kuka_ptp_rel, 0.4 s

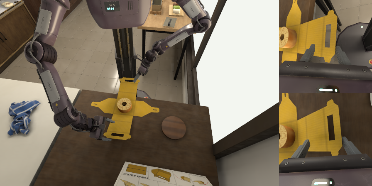R joints 47 29 -76 50 -56 10 28, 498 -134 62, -5 53 -85, 95 -25 -21, 90. L joints 3 50 -102 103 28 -13 -33, 113 53 40, 29 -59 -75, -84 22 -50, 58. Torso joints 936. Base. Camera 803 -3 833, -57 7 -82, 13 99 -1

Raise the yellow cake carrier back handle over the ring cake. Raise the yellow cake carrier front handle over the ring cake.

R: PTP_REL {A1 -0.21, A2 3.53, A3 1.74, A4 7.55, A5 -2.40, A6 -2.30, A7 3.29}
R: GRIP(82.1)
L: PTP_REL {A1 1.24, A2 3.04, A3 0.64, A4 6.40, A5 -1.70, A6 -3.45, A7 -0.61}
